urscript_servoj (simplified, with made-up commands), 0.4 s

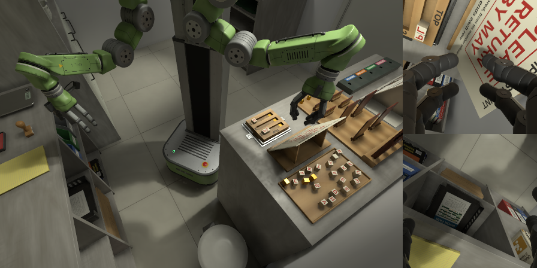R joints 7 -4 51 70 109 161 11, 503 -251 119, 0 0 -100, 0 100 0, 126, tips 18 -74 147, 18 74 147, -18 74 147, -18 -74 147. L joints 89 -35 92 57 87 -156 -109, 163 539 169, 31 -7 -95, 11 99 -3, 24, tips 18 20 147, 18 -20 147, -18 -20 146, -18 20 146. Torso joints 732. Base. Camera 750 458 736, -52 -30 -80, -45 89 -4
right: servoj([0.1280, -0.0635, 0.8948, 1.2151, 1.8952, 2.8099, 0.1956])
right: rq_move(0)
right: set_thumb([0.018, -0.074, 0.147])
right: set_index([0.018, 0.074, 0.147])
right: set_middle([-0.018, 0.074, 0.147])
right: set_ring([-0.018, -0.074, 0.147])
left: servoj([1.5569, -0.6134, 1.6079, 0.9887, 1.5246, -2.7291, -1.9079])
left: rq_move(207)
left: set_thumb([0.018, 0.020, 0.147])
left: set_index([0.018, -0.020, 0.147])
left: set_middle([-0.018, -0.020, 0.146])
left: set_ring([-0.018, 0.020, 0.146])
set_torso([0.732])
set_base([0.000, 0.000, 0.0000])

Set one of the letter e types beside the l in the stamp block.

right: servoj([0.1264, -0.0577, 0.8776, 1.2242, 1.9029, 2.7999, 0.2058])
left: servoj([1.4036, -0.1157, 1.4870, 0.6346, 1.1502, -2.6559, -1.3861])
left: rq_move(208)
left: set_thumb([0.018, 0.019, 0.147])
left: set_middle([-0.018, -0.020, 0.147])
left: set_ring([-0.018, 0.020, 0.147])
set_torso([0.734])
